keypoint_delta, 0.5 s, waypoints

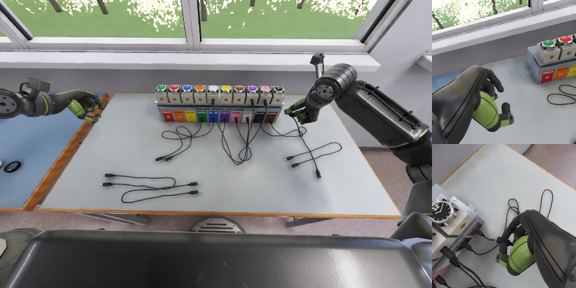R 288 411 419, -49 83 27, 87 44 23, 1, tips 18 34 106, 19 57 107, 6 45 62, -10 43 56, -22 42 51. L -408 367 382, 40 90 14, 16 8 -98, 12, tips 17 -27 106, 17 -66 108, 6 -43 74, -10 -40 66, -22 -39 59. Base. Head 1 56. Camera 558, 0 83 56, 100 0 0

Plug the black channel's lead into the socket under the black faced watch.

R474506513513495533505493523t501507496i501493497m500500500r500500500l501499501 L500500500500501496499500504t499500500i500501500m500500500r500500500l500500500 B500500500
